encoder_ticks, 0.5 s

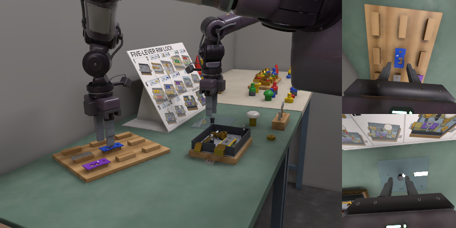R joints 96 19 -112 79 -71 9 -53, 539 -96 897, 0 0 -100, 38 -92 0, 34. L joints 106 46 -127 84 -66 14 39, 535 326 903, -1 -1 -100, -100 -3 1, 42. Torso joints 747. Base. Camera -214 708 1208, 74 -61 -28, -64 -77 -2
3137,2270,777,2948,1236,2147,1450,34,3252,2576,605,3000,1301,2206,2486,42,747,0,0,2048

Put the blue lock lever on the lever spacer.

3139,2270,778,2948,1234,2148,1450,34,3218,2580,629,2995,1302,2176,2482,42,745,0,0,2048
